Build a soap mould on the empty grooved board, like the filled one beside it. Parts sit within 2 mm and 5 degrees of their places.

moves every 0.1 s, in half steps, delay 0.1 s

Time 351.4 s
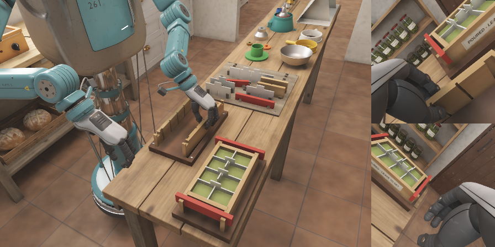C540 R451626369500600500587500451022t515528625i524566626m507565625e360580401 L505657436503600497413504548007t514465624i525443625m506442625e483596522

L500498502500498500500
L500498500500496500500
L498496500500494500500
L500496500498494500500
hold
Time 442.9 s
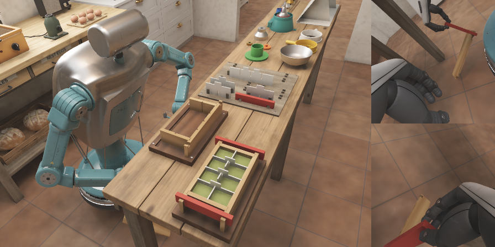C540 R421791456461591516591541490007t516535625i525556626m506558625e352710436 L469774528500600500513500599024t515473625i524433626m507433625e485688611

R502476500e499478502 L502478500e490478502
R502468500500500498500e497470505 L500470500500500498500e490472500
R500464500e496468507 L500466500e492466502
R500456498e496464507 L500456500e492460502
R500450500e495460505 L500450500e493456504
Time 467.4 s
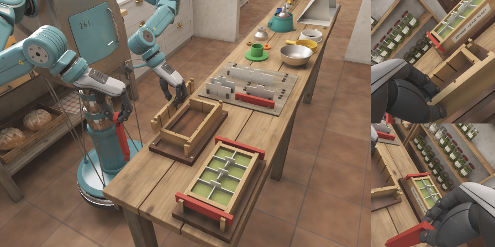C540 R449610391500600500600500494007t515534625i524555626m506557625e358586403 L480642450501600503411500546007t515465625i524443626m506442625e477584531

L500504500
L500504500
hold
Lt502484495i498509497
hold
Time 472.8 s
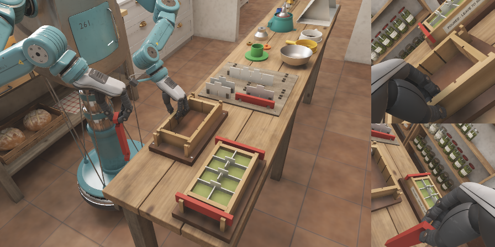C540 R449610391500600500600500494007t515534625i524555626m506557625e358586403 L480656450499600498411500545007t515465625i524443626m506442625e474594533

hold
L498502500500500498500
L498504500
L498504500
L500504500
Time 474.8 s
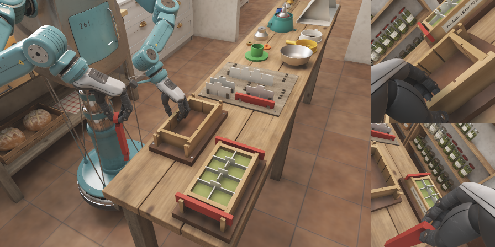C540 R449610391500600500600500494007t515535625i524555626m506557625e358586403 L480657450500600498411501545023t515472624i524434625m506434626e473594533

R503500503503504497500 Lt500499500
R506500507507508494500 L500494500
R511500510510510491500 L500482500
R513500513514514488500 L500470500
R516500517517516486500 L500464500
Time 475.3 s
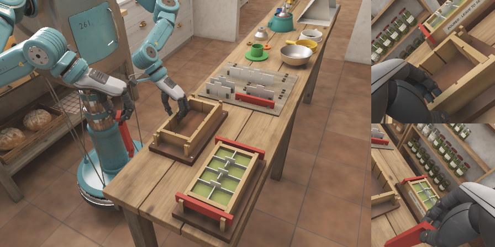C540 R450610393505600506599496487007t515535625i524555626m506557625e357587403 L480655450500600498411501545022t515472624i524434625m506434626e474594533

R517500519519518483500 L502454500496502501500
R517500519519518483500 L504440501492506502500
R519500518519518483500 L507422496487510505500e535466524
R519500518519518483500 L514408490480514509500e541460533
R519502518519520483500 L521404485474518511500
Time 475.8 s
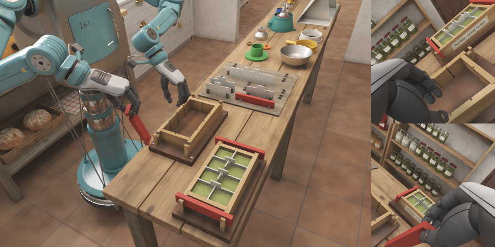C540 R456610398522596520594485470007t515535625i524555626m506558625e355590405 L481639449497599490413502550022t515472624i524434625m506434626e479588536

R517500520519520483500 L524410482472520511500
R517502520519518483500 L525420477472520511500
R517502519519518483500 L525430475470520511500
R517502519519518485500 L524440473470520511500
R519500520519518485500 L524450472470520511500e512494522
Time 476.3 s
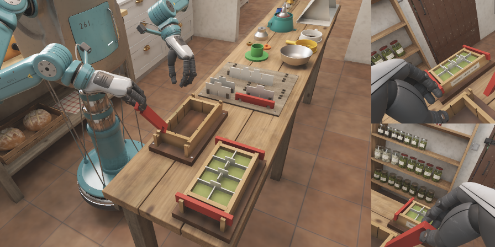C540 R461610403540586530584478451007t515535625i524555626m506558625e352596407 L487617442483593467423509563022t515472624i524434625m506434626e487582546

R519502520519518483500 L521462466469520510500
R517502520519520483500 L516474465469520510500
R517502520519520483500 L510488467474518511500
R520502522519518483500 L505500468477516508500
R517504519517516486500 L498510474483512506500
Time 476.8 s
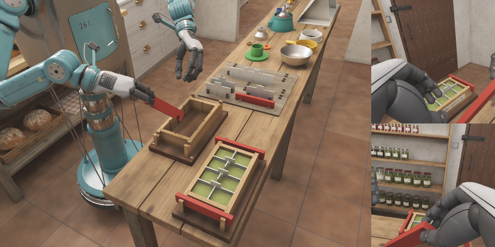C540 R467609409558573536571477433007t514535625i524555626m506558625e353604412 L490609433468580449434520573022t515472624i524434625m506434626e488583548

R514504515516514488500 L495516481489506505500
R509500512512512489500 L495514487492502502500
R507500511506508492500
R503500505503504497500
hold
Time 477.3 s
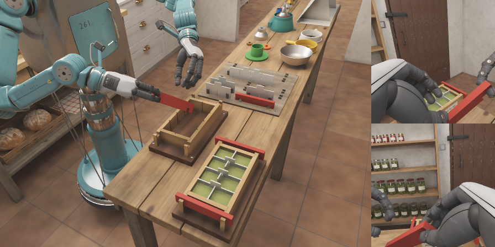C540 R470610413568563536561478424007t514535625i524555626m506558625e355613419 L489611429463575444437524574022t515472624i524434625m506434626e486586546

hold
B501500500
B508502496
B522506489
B536510482
B547513477
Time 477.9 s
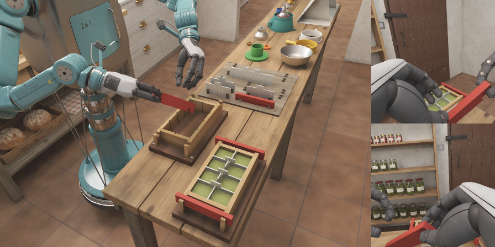C540 R471609410569563535560478423007t514535625i524555626m506558625e357613418 L491611426463575445438525575022t515472624i524434625m506434626e490586543

B553515474
B553514474
B548513476
R500500500 B538510481
Rt504519493m500493497 B525507488
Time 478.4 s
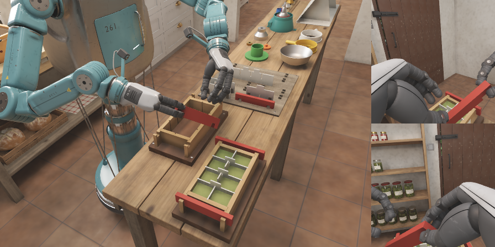C540 R488610393572563529552479417007t514535625i524555626m506558625e374613412 L509611407458575449445524580022t515472624i524434625m506434626e518586524

B510503495
hold
hold
hold
hold
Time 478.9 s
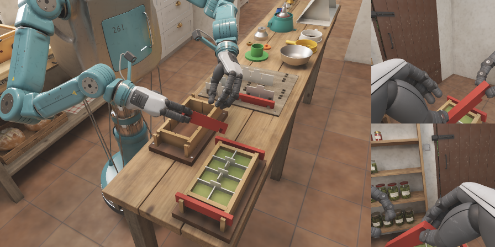C540 R491609389572563527550478416007t515535625i524555626m506557625e378613411 L512611403457575450447524581022t515472624i524434625m506434626e524586519

hold
hold
L495504497500498500500
L490510494498494500500
L488512493498494500500
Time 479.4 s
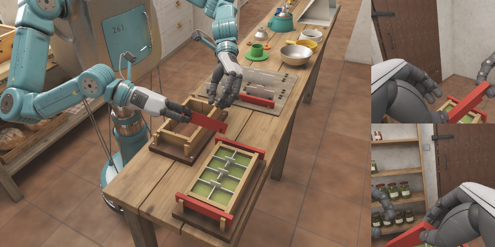C540 R491610389572563527550479416007t515535625i524555626m506557625e378613411 L512611403457575449447524581022t515472624i524434625m506434626e523587519

L488512493498494500500
L489514488498496500500
L486520485
L487524482
L487522482
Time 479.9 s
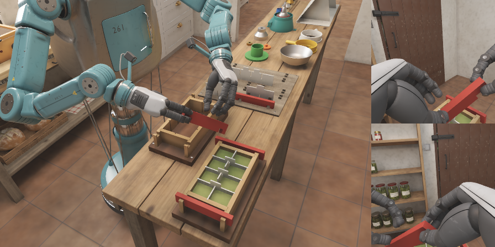C540 R491610389572563527550479416007t515535625i524555626m506557625e378613411 L509615400459574446443525578022t515472624i524434625m506434626e520591517

L491516488
L494512493
L497506497
hold
L500500500
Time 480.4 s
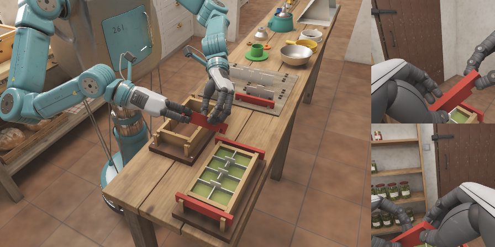C540 R491610389572563527550479416007t515535625i524555626m506557625e378613411 L506619397459574446443525578022t515472624i524434625m506434626e517592514

hold
Lt500498500i500503500m500503500
Lt500495500i500505500m500506500
hold
Lt500496500i500505500m500506500
Lt500496500i500505500m500506500
Lt500496500i500505500m500506500
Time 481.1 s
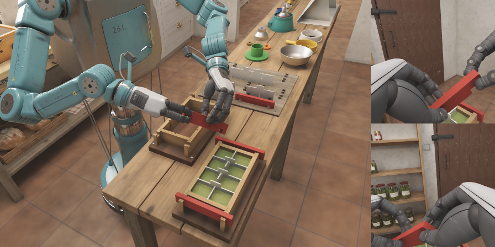C540 R491610389572563527550479416007t515535625i524556626m506557625e378613411 L506619397459574446443525578012t515467624i524439625m506440626e517592514

Lt500501500i500505500m500501499
Lt500498499i500501499m500502498
Lt500493498i499502499m500504498
Lt501488496i499503498m500505498
Lt501487496i499505498m500505498
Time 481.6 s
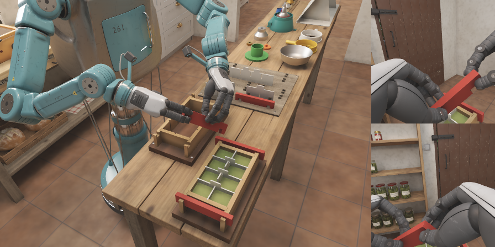C540 R491610389572563527550479416007t515535625i524556626m506557625e378613411 L506619397459574446443525578009t515467625i524443625m506443625e517592514

hold
Lm500506498
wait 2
Rt501510497i499494498m500497498
Rt499500500i500499500m500499500
Rt500499500i500501500m500501500
Rt500499500i500502500m500502500
Rt500499500i500502500m500503500
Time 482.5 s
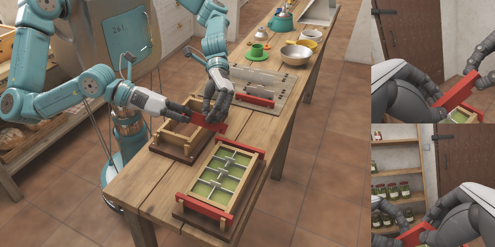C540 R491610389572563527550479416010t515533625i525557626m506558625e378613411 L506619397459574446443525578007t515466624i524443625m507443626e517592514

Rt500498500i500503500m500503500
Rt500493499i499509499m500508500
Rt500492499i499511499m500509500
hold
hold
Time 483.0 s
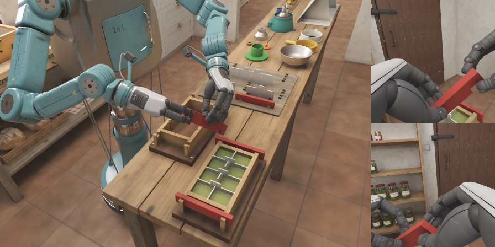C540 R491610389572563527550479416023t515528624i524565625m506566625e378613411 L506619397459574446443525578007t516466624i524443625m507443626e517592514

hold
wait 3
R498498499
R493494498
R486488495
R482484494
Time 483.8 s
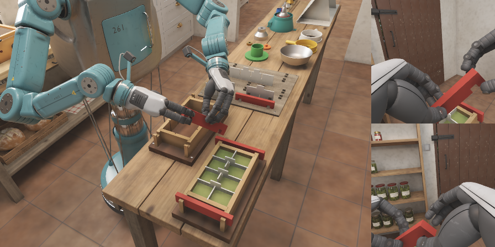C540 R490609389572563527550479416031t515524624i524570625m506569625e377613410 L506619397459574446443525578007t516466624i524443625m507443626e517592514

R475480492499500502500
R470476487497500503500
R464476478496500507500 L497500503500502498500
R456478463491500513500 L487500507501504496500
R453488450487500515500 L481502513502508493500
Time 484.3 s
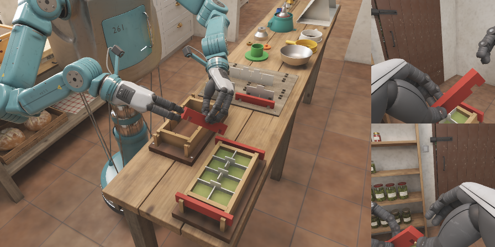C540 R483604386571566526551478417031t515524624i524570625m506569625e371607407 L506619397459574447444526579007t516466624i524443625m507443626e517592515

R455502441487500515500 L474504519504514491500
R463514441489500513500 L468504520507520486500
R473518447492500510500 L462504522508526482500
R481518457496500507500 L463506524507528480500e516468500
R489516470497502503500 L464508523509530479500
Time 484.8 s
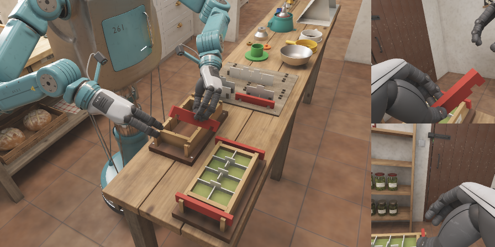C540 R473605371562576519554476419031t515524624i524570625m506569625e363598403 L499621402460580456459527587007t516466624i524443625m507443626e520590516

R494512483 L466508521509530479500
R498506492498500500500 L465506519509530479500
L467508518509530477500
L471510517509532477500
L473510515509532479500
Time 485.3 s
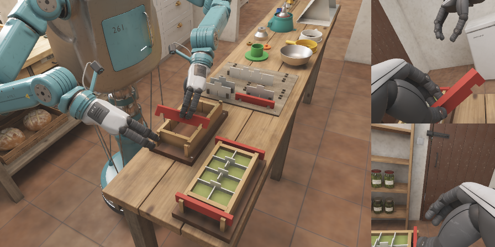C540 R471607367561577517554476419031t515524624i524570625m506569625e363597403 L490623408468591473489525596007t516466624i524443625m507443626e522582515

L475510514509530479500
L473512515509530477500
L475516514509530477500
L476518512509530479500
L476520512509530479500
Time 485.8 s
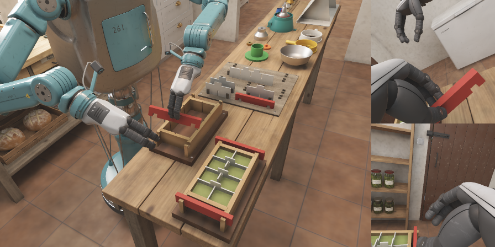C540 R471607367561578517554476419031t515524624i524570625m506569625e363597403 L483627413481597488521516596007t516466624i524443625m507443626e520578510

L478524512509530479500
L482528511509526479500
L485530508506520484500t502489497i499504499m499506497
L491534504504514491500
L495538503503508495500
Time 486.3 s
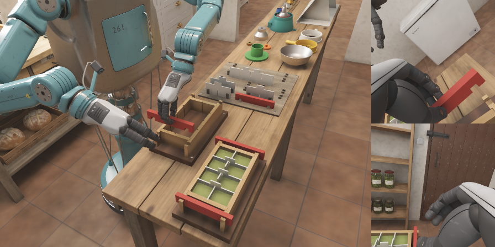C540 R471607367561578517554476419031t515524624i524570625m506569625e363597403 L479634416498600498546503589007t516466624i524443625m507443626e515578505

L499538502
L498534500
L500528500e496508499
L500518500
hold
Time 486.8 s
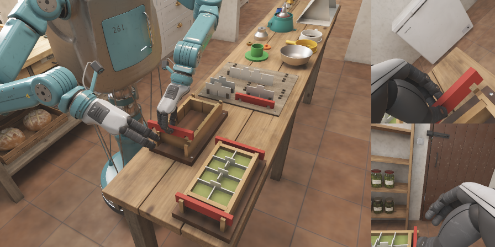C540 R471607367561578517554476419031t515524624i524570625m506569625e363597403 L478643416500600499549501587007t517466624i524442626m506444626e512582504

hold
hold
L500502500498502500500
L502504500498504500500
L502506500498508500500
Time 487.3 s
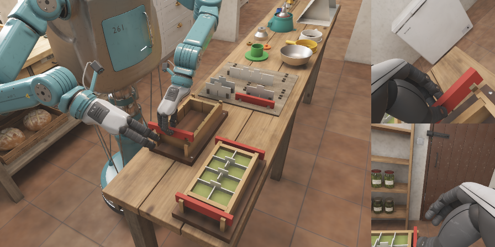C540 R471607367561578517554476419031t515524624i524570625m506569625e363597403 L478644416500600498550502587007t517466624i524442626m506444626e512582504

L502508500496510501500
L500508500497508503500t500489497
L500504500499506502500
L500502500
hold
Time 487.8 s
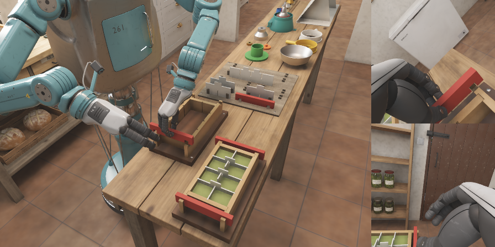C540 R471607367561578517554476419031t515524624i524570625m506569625e363597403 L478646416498600497556504583007t516466624i524442626m506444626e512585505

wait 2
L500500500
L500502500
L500504500502498500500
L500506500
L500506500500500500500
L500508500t499489497m500505498
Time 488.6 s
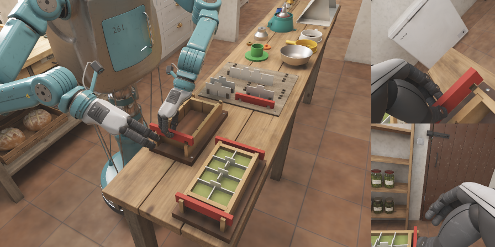C540 R471607367561578517554476419031t515524624i524570625m506569625e363597403 L478647416498600497555503583007t516466624i524442626m506444626e511585504

L502508500
L502508500
hold
hold
hold
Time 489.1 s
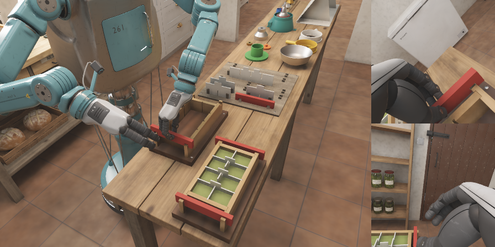C540 R471607367561578517554476419031t515524624i524570625m506569625e363597403 L479649416498600497555503583007t516465625i524443626m507443626e511587504

L498504500500498498500
L498510500497496497500
L498510500
L500508502500498498500
L500504500500498498500
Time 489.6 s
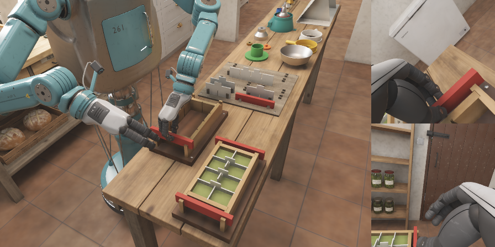C540 R471607367561578517554476419031t515524624i524570625m506569625e363597403 L478650416500600496554504584007t516465625i524443626m507443626e511587505

hold
hold
Lt500492497i499504498m499504498
Lt500497499i500501499m500501499
Lt500501500i500499500m500499500
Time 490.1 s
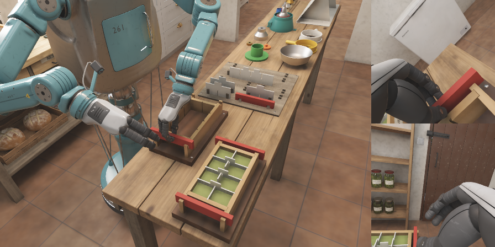C540 R471607367561578517554476419031t515524624i524570625m506569625e363597403 L478650416500600496553503585007t516466625i524443625m507443626e511587505

Lt500501500i500498500m500499500
Lt500502500i500498500m500498500
Lt500502500i500497500m500497500
Lt500505500i500495500m500493500
Lm500495500
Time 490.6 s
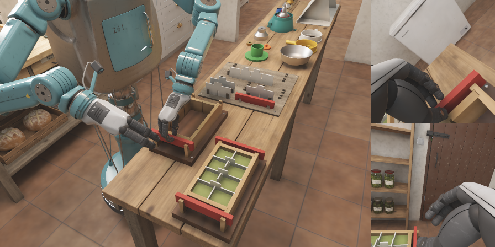C540 R471607367561578517554476419031t515524624i524570625m506569625e363597403 L478650416500600496553503585012t516468625i524440625m507441626e511587505

Lt499503500
Lt499502500
hold
L500494500m500500499
L500486500i500501500
L500476500t500498500
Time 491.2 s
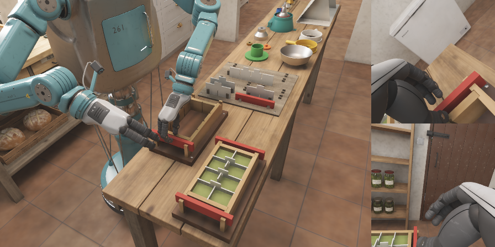C540 R471607367561578517554476419031t515524624i524570625m506569625e363597403 L478650416500600496553503585021t515472625i524436625m507436626e511587505

L503472503
L509468512
L521470526
L537474542502498500500
L550478560
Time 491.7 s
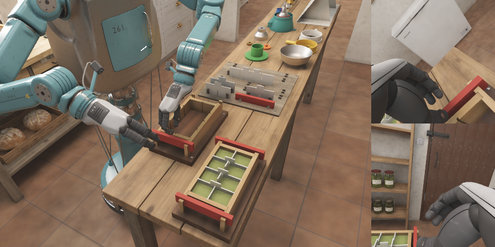C540 R471607367561577517554476419031t515524624i524570625m506569625e363597403 L480643419501600495553504585019t515470624i524437625m507436625e516583508

L559482572
L565486579502500501500
L565490581
L565494581
L565496581
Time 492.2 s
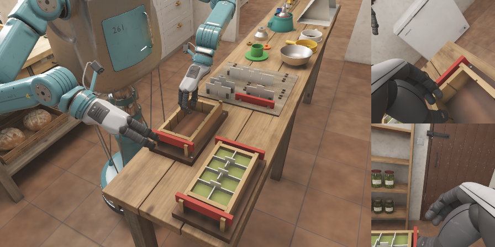C540 R471607367561577517554476419031t515524624i524570625m506569625e363597403 L496638438500600496552503585019t515470624i524437625m507436625e530581527

L567496582e529488586
L567498582502498500500e525484585
L567500580
L567502580502500501500
L567502580502500501500
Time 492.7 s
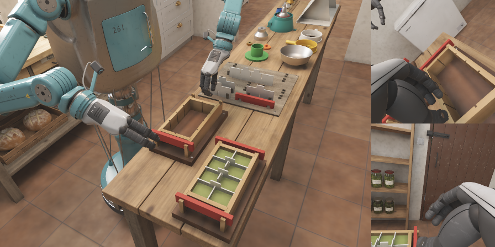C540 R471608367561577517554476419031t515524624i524570625m506569625e363597403 L513637460501600497551502586019t515470624i524437625m507436625e537579550

L565504583
L565504583
L567504580e494488567
L567508580502498500500
L567508580
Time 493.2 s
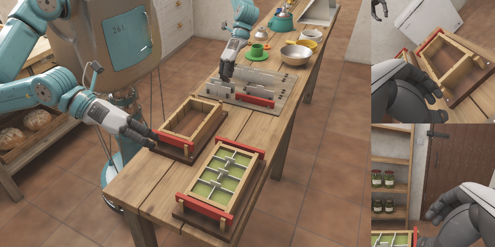C540 R471607367561577517554476419031t515524624i524570625m506569625e363597403 L531638481500600498551502586019t515470624i524437625m507436625e537578571

L565510581
L567512580
L567514580502500500500
L565518579
L562520576e493494522
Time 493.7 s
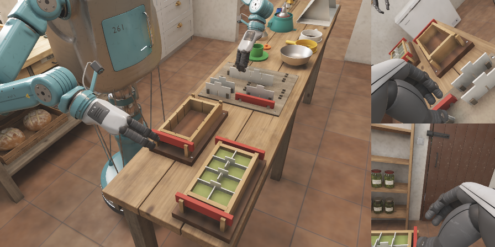C540 R471607367561577517554476419031t515524624i524570625m506569625e363597403 L549641503500600498551501586019t515470624i524437625m507436625e533577585

L551522564502498501500
L540522548
L526524531
L514522517501500498500
L506514507
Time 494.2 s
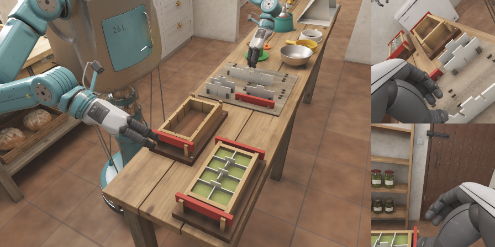C540 R471607367561578517554476419031t515524624i524570625m506569625e363597403 L561647518499600499550501587019t515470624i524437625m507436625e532577588

L502506501502500500500
L500502500
hold
hold
L500504500t500501500i500499500m500499500
L500512500
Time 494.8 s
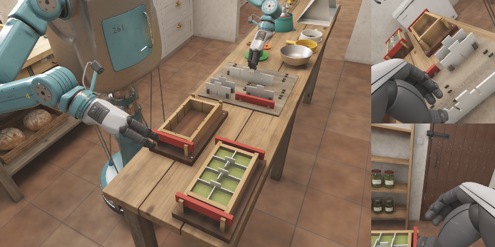C540 R471607367561578517554476419031t515524624i524570625m506569625e363597403 L562649519500600500550500587019t515470624i524437625m507436625e532578588

L500520500
L500526500
L500532500
L500536500
L500532500
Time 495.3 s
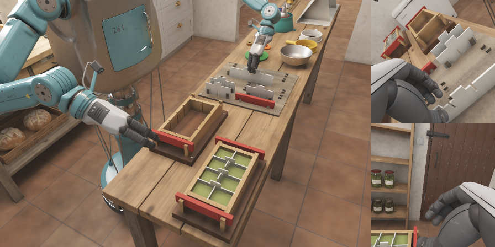C540 R471607367561578517554476419031t515524624i524570625m506569625e363597403 L562654519500600500550500587021t515471624i524436625m507435625e532580586

L500520500
hold
L500502500
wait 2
Lt500495500i500505500m500504500
hold
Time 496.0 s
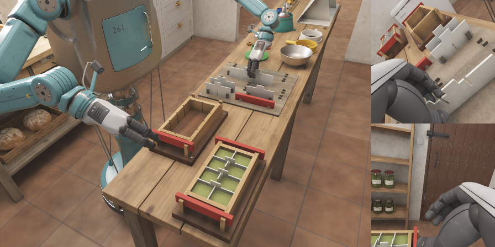C540 R471607367561578517554476419031t515524624i524570625m506569625e363597403 L562659519500600500550500587021t515471624i524436625m507435625e532583585

Lt500495500m500504500
Lt500495500i499505500m500505500
Lt500495500i500505500
Lt500495500i500505500m500505500
Lt500495500i500505500m500505500
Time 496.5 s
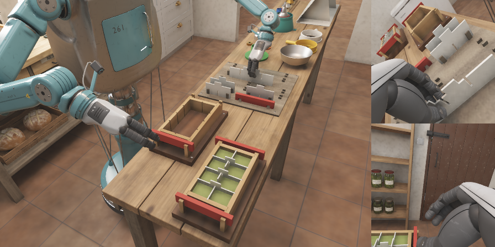C540 R471607367561578517554476419031t515524624i524570625m506569625e363597403 L562659519500600500550500587007t515464625i524443626m507442625e532583585

Lt500495500i500505500m500505500
L500496500t500499500i500501500m500505500
L500490500t500496498i499502499m499501499
L500480500t500491497i498503498m499502498
L500466500t501488496i498505498m499502498
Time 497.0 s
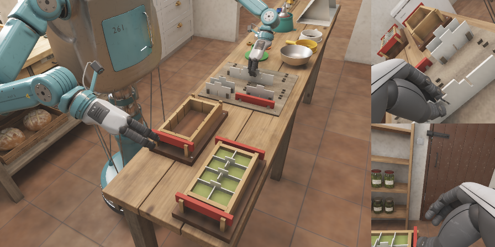C540 R471607367561578517554476419031t515524624i524570625m506569625e363597403 L562658519500600500550500587000t515462625i524446626m507447626e532582585

L500452500i499505498
L500438500m500504498
L500430500t501491497
L500432500e499468515
L498444499499494502500
